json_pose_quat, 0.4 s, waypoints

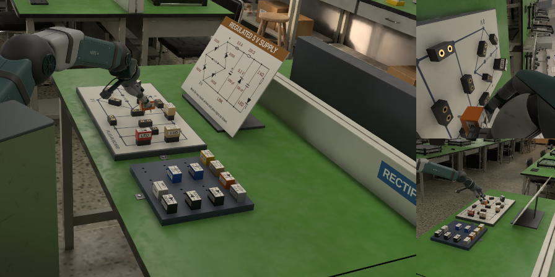R 310 -764 81, -34 -55 -76, 88 -47 -6, 8, tips 16 30 124, 16 62 125, 7 45 62. Base. Camera -654 259 664, 52 -73 -44, -78 -62 10
{"arm": {"position": [0.310, -0.764, 0.081], "rotation": [0.154, 0.798, 0.494, -0.311], "gripper": 0.008, "thumb": [0.016, 0.030, 0.124], "index": [0.016, 0.062, 0.125], "middle": [0.007, 0.045, 0.062]}, "base": [0.000, 0.000, 0.000]}

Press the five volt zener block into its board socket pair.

{"arm": {"position": [0.316, -0.762, 0.057], "rotation": [0.158, 0.794, 0.496, -0.313], "gripper": 0.000, "thumb": [0.021, 0.068, 0.105], "index": [0.023, 0.024, 0.104]}}
